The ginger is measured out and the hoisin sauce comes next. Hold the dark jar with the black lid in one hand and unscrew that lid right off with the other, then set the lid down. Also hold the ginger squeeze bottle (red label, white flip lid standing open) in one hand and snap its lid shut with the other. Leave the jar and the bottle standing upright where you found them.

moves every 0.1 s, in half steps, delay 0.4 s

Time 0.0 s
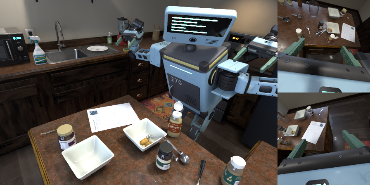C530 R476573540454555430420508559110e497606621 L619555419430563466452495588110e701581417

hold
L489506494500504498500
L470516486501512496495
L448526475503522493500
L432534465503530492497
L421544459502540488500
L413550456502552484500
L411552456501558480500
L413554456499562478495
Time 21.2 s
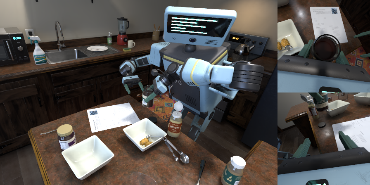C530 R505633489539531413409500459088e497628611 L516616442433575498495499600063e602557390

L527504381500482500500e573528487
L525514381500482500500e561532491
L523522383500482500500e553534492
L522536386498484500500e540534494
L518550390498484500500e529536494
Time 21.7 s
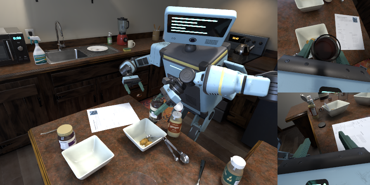C530 R505633489539531413409500459088e497628611 L525613408435575486479499598063e628563382

L513568407500486500500e517534493
L507578426500490500500e505532493
L505578451500494500500e497532492
L502568473e493524495
L501550492
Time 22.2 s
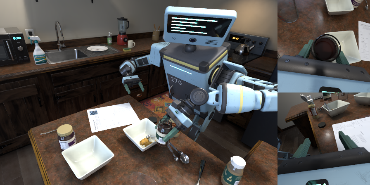C530 R505633489539531413409500459088e497628611 L530622379438575477465499594063e641572380

L500536500
L498520502
L500514502
L500508502
hold
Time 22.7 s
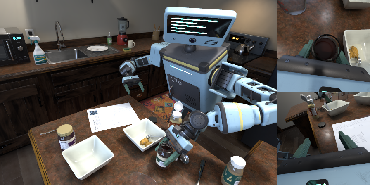C530 R505633489539531413409500459088e497628611 L532642367439575474460499592063e640580378

hold
L500500500500500500500
R500500500
hold
hold
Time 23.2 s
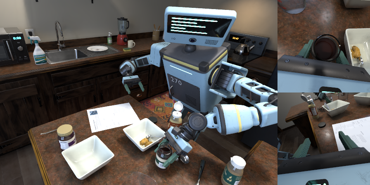C530 R505633489539531413409500459088e497628611 L532644367439574473460500592063e640581378

L500498500
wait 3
R507494481501500494490 L500500500500500500517
R516488457504500485481
R527476437505498481500
R536464430507496481489 L502500502
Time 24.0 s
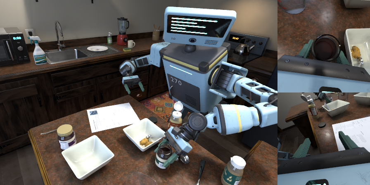C530 R505633489539531413409500459088e497628611 L532644367439574473460500592063e640581378

R547450422510494484500 L515488508502500500500
R557442421512492488491 L530472514
R563438422513492492500e457510359 L545450520
R566440426514492496490 L556436526500504502500
R573442431514492500500 L567426543499518506500
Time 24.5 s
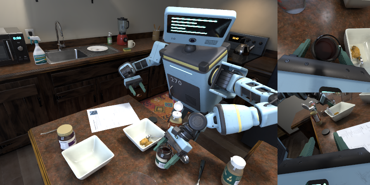C530 R512627475546529416411515457058e490635597 L532644367439575473460500592080e640581378

R577448434517494506490 L575426556496534513512
R582460437518496512500 L577442570495546519500
R582474441516498516490 L576462578497554521500
R579498446515502520500 L571484585499558522500
R578520450514506526500 L566500591501558522500e578570565
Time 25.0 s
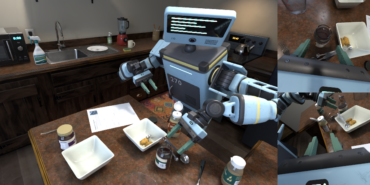C530 R530611454553537424415524452032e478635559 L547628375434572479469499595080e657581382

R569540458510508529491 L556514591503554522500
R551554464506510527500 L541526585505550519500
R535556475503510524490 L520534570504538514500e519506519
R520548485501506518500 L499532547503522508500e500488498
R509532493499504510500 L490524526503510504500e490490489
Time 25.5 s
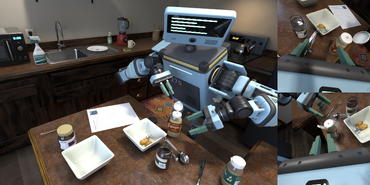C530 R552609439543557430411514456012e480621524 L566622398420558516519499598091e685598398

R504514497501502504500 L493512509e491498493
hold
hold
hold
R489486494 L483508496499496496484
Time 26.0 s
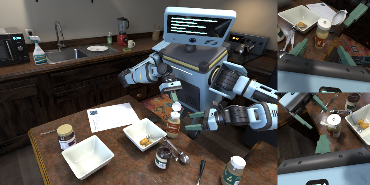C530 R559621434529564429407500462000e486620512 L569629411421550537542499591092e689601402

R480474487 L469518494497488492500
R476488485 L457528496497482490500
R480508489 L450532501497480490500
R489512494 L447534508497486492500
L449536511499492496500
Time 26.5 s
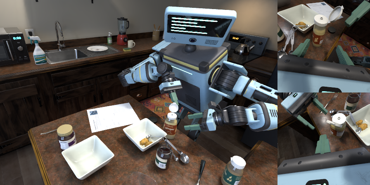C530 R558619433529564429407500462000e486619512 L567631411421551534540499592076e688600400

L455534511500496498500
L461528510500498500492
L473520506500500500500
L481514505500500500482
L490506503
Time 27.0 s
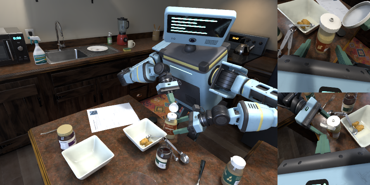C530 R555620431529565429407500462000e485619513 L553640412421557523528499596076e672592389

hold
L500500500
L500500500500500500488
hold
hold
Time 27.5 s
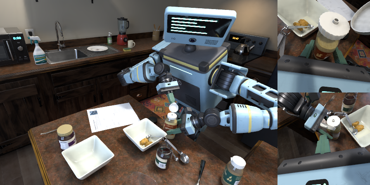C530 R555620431529565429407500462000e485619513 L547644414421557523527500596055e662590383

hold
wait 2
R499488490
R495476479
R493468469
R492468461
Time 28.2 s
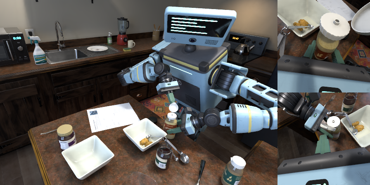C530 R555620431529565429407500462000e485619513 L547644414421557523527500596044e662590383

R491472453
R489484449500500498500
R489498449
R489510455
R493518467
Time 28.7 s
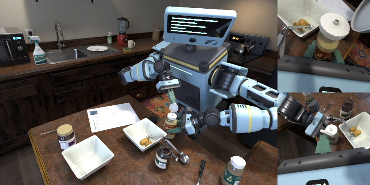C530 R553614424529565429407500462000e486614508 L547644414421557523527500596044e662590383

R495520481
R497518492
R500514498
R500510500
R500508500
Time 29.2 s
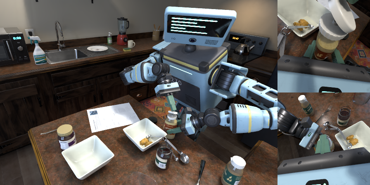C530 R551614412529565429407500462000e490612504 L547644414421557523527500596044e662590383

hold
hold
hold
R500504500
R500508500
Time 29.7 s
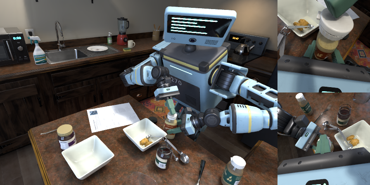C530 R550617411529564429407500462000e490615504 L547644414421557523527500596044e662590383

hold
hold
R501490504 L500498500500500500497
R499470506502500502540 L500496500500500500524
R496448515500500502540
R491436524500500500540
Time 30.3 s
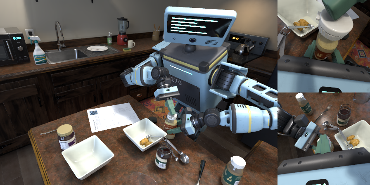C530 R550618411529564429407500462000e490615504 L547644414421558522527500596044e662590383

R485432537500500500540
R480434545500500500538 L504500499
R481442547 L518490495
R484454545 L533476489498500500500e552516525
R489466536 L550460485e572522538
